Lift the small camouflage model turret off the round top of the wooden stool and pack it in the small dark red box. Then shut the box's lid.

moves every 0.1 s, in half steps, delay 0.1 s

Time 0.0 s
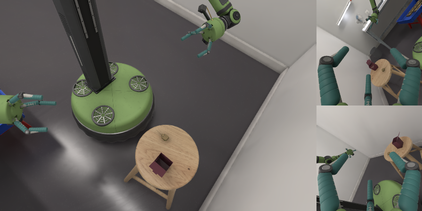C561 R429630315600507506503534406102e370563344 L543623390422507438445541573102e539578456

hold
R500502500 L500502500
R500510500e500510500 L500510500e500510500
R500522500e500522500 L500522500e500522500
R500534500e500534500 L500534500e500536503
R500544500e500544500 L500544500e500544500
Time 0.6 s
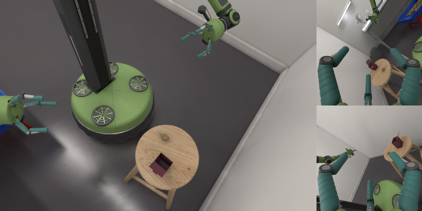C561 R429632315600507506503534406102e370567344 L543625390422507438445541573102e539581456

R500554500e504554499 L500556500e500550494
R500564500e510564499 L500566500e503552485
R500562500e508562501 L500562500e501554489
R500558500e504558502 L502556499e500552494
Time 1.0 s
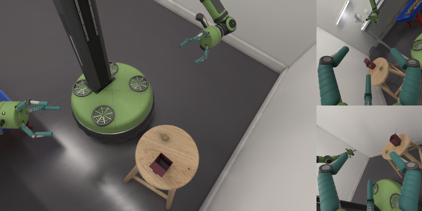C561 R429642315600507506503534406102e371577344 L543635390422507438445541573102e540590454

R500552500e500552500 L502550499e500552500
R500552500e500552500 L500552500e500552500
R500550500e497550500 L500550500e500552503
R500552500e500550500 L500552500e500552503
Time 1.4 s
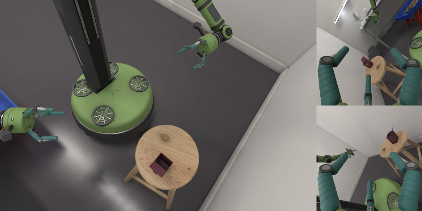C561 R429650315600507506503534406102e372584344 L543643390422507438445541573102e540597454

R500552500e500552500 L500554500e500552500
R500552500e500552500 L500552500e500552500
R500552500e500552500 L500552500e500552500
R500550500e497550500 L500548500e500552503
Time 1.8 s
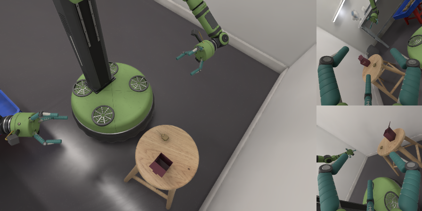C561 R429659315600507506503534406102e372593344 L543652390422507438445541573102e540606454

R500552500e500550500 L500552500e500552503
R500552500e500552500 L500552500e500552503
R500552500e500552500 L500552500e500552500
R500550500e498550501 L501550502e500552500
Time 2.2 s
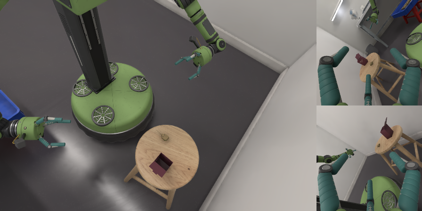C561 R429669315600507506503534406102e372604344 L543662390422507438445541573102e540617454

R500550500e500550500 L500550500e500552500
R500550500e497550500 L500550500e500552500
R500552500e500552500 L500552500e500552500
R500550500e499550498 L500552500e501552502
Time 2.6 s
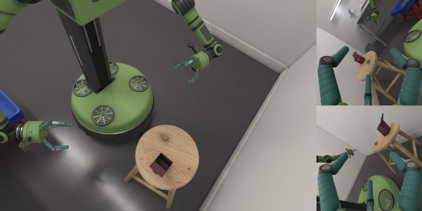C561 R429678315600507506503534406102e371613344 L543671390422507438445541573102e539626454

R500548500e497548500 L500548500e500552506
R500540500e490540501 L500540500e499552514
R500530500e490530501 L500530500e499542514
Le499524508
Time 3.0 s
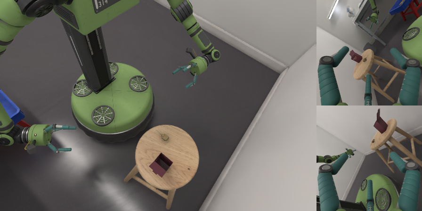C561 R429685315600507506503534406102e371619344 L543678390422507438445541573102e539633455

R500506500
hold
hold
R500502500 L500502500
hold
